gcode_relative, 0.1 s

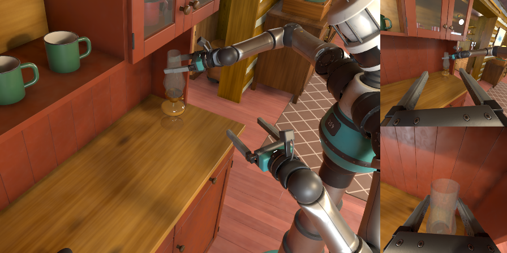R 513 -463 287, 88 -32 -35, -29 -95 13, 65. L 359 70 397, 31 -95 -7, -93 -32 18, 80. Camera 627 776 949, -14 -78 -61, -99 11 8

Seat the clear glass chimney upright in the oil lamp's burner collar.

T1 G91 G1 X-1.2 Y-0.2 Z3.1 A-0.9 B-0.9 C0.2 S58.8
